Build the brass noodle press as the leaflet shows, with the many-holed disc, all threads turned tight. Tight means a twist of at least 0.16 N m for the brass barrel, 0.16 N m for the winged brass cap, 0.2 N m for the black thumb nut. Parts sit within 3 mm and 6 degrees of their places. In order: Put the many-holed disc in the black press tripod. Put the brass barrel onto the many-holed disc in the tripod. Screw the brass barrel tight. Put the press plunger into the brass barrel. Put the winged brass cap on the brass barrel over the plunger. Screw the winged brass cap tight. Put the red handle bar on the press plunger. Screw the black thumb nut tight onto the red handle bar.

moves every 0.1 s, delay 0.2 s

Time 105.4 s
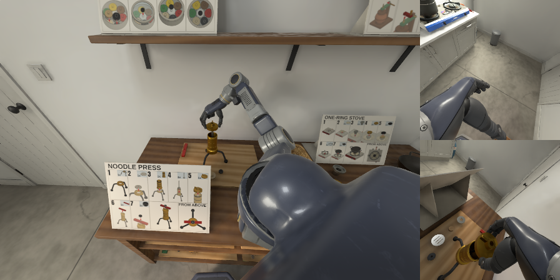C540 R503603398499600500400499494055t516512625i524582626m506581625r490542556l478542551e558581340 L360564202482570569570460559096t515512623i521394624m504394625r487393622l472396602e415574135 E453540

R501504499
R500504499
R500504499
R500504499
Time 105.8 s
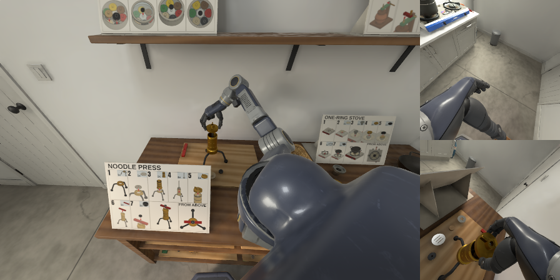C540 R504605398499600500400499494055t516512625i524582626m506581625r490542556l478542551e558583339 L360564202482570569570460559096t515512623i521394624m504394625r487393622l472396602e415574135 E453540

R501504499
R501504499
R500504499
R500504499
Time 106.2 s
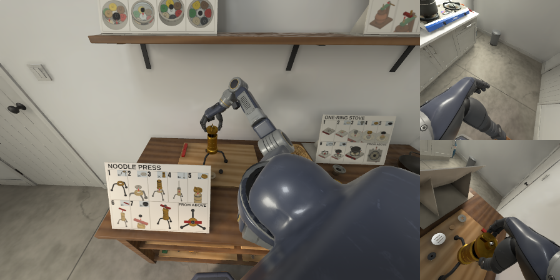C540 R504608398499600500400499494055t516512625i524582626m506581625r490542556l478542551e558584339 L360564202482570569570460559096t515512623i521394624m504394625r487393622l472396602e415574135 E453540

R501506499
R501508500
R500499500500500500500
R501498500
